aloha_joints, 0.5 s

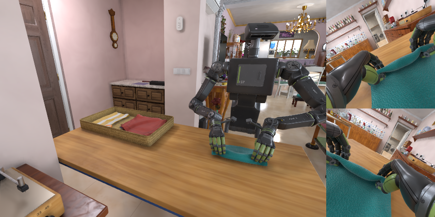R joints 20 26 -41 97 -4 -36 53, 556 -82 826, 42 28 -86, 88 10 46, 15, tips 15 32 124, 21 62 125, 4 63 125, -13 58 122, -28 60 109. L joints 42 33 -78 99 -20 -51 99, 545 61 827, 46 -26 -85, -88 -1 -48, 14, tips 15 -32 124, 21 -62 125, 4 -61 125, -12 -57 122, -28 -59 109. Torso joints 445. Base. Camera 1334 -21 1295, -85 -44 -31, -46 89 -1
[0.732, 0.584, -1.365, 1.725, -0.347, -0.896, 1.722, 0.14, 0.015, -0.032, 0.124, 0.021, -0.062, 0.125, 0.004, -0.061, 0.125, -0.012, -0.057, 0.122, -0.028, -0.059, 0.109, 0.346, 0.445, -0.723, 1.694, -0.064, -0.635, 0.921, 0.16, 0.015, 0.032, 0.124, 0.021, 0.062, 0.125, 0.004, 0.063, 0.125, -0.013, 0.058, 0.122, -0.028, 0.060, 0.109, 0.445, 0.000, 0.000, 0.000]

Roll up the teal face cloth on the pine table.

[0.789, 0.595, -1.378, 1.747, -0.158, -0.920, 1.645, 0.32, 0.015, -0.022, 0.124, 0.021, -0.071, 0.126, 0.004, -0.071, 0.125, -0.012, -0.070, 0.122, -0.028, -0.069, 0.110, 0.423, 0.483, -0.788, 1.711, 0.062, -0.746, 0.918, 0.32, 0.015, 0.022, 0.125, 0.021, 0.072, 0.125, 0.004, 0.071, 0.125, -0.013, 0.067, 0.121, -0.028, 0.071, 0.110, 0.445, 0.000, 0.000, 0.000]
